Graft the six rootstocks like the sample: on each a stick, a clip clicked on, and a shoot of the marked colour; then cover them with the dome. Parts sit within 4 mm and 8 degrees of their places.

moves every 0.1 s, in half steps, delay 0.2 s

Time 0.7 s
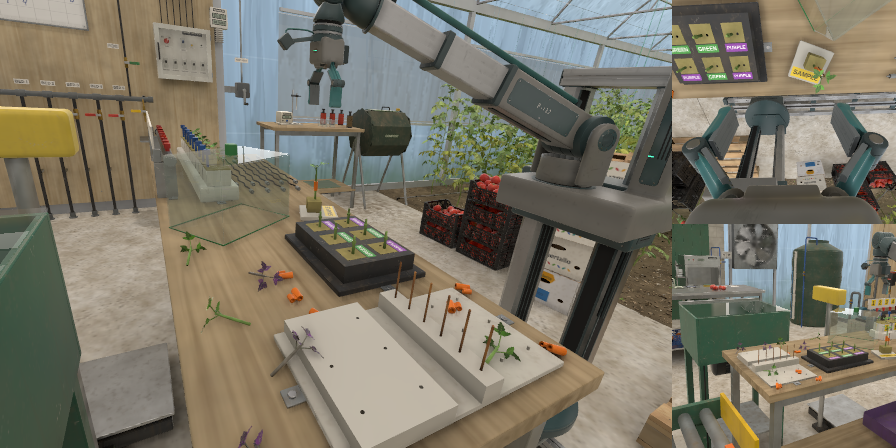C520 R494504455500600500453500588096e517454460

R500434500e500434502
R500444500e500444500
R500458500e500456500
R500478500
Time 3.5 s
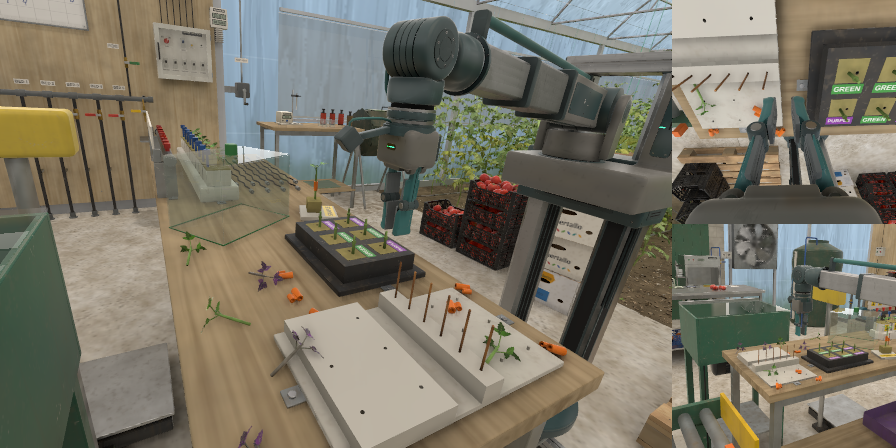C520 R526543368500600500453500588016e545488385

hold
hold
hold
R500518500
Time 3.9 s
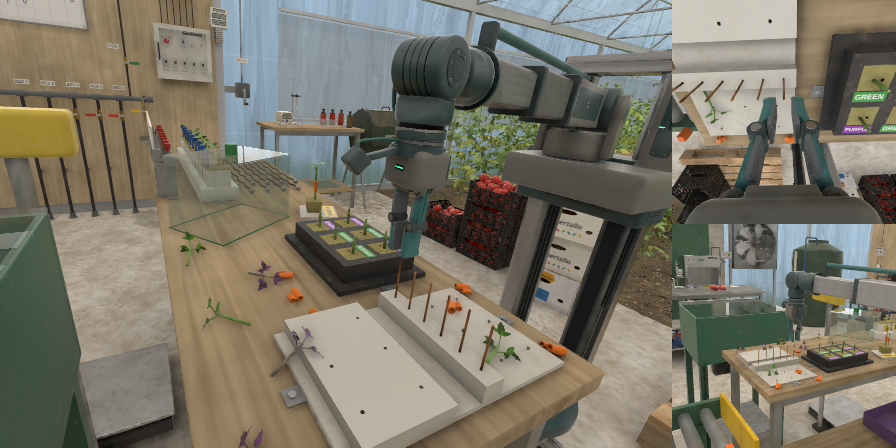C520 R528547363500600500453500588016e546491381

R500538500
R500554500
R500556500
R500540500
hold
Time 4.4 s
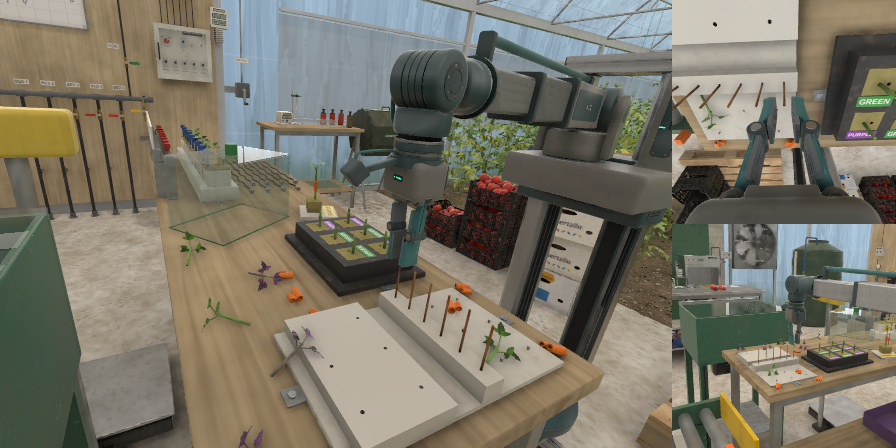C520 R528553363500600500453500588016e546497381

hold
R500502500500500500484
hold
hold
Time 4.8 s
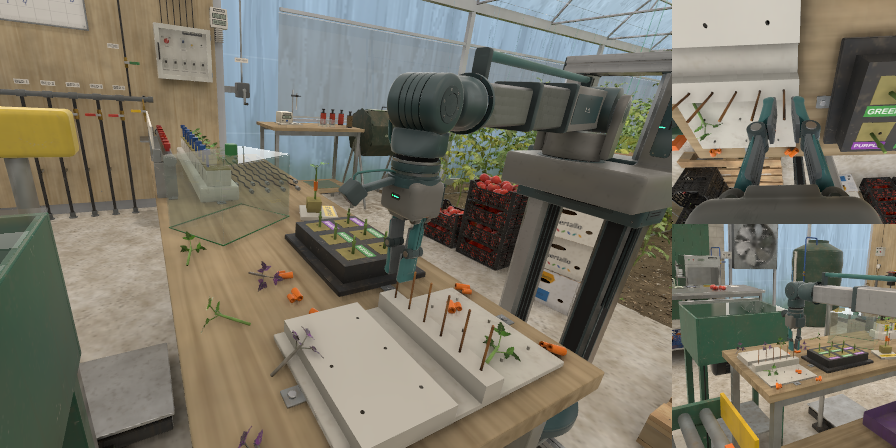C520 R528557363500600500453500588016e546500381

hold
hold
hold
hold
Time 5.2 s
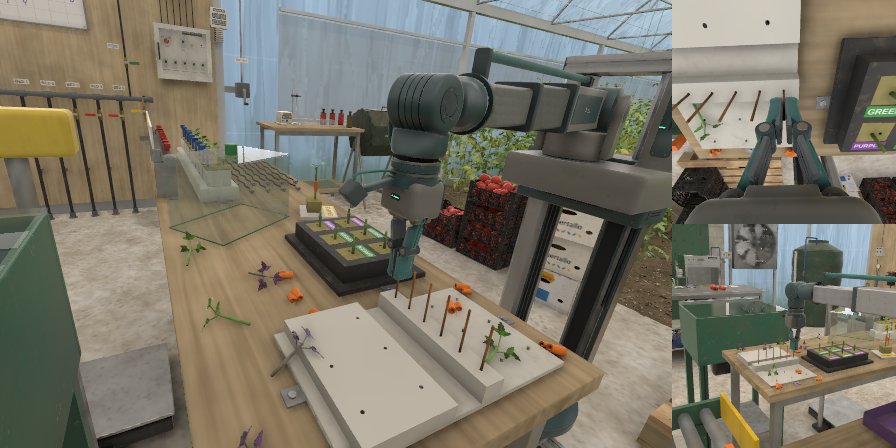C520 R528557363500600500453500588002e546500381

hold
R500474500
R500450500
R498430504
R495426507
R483432522502502500500
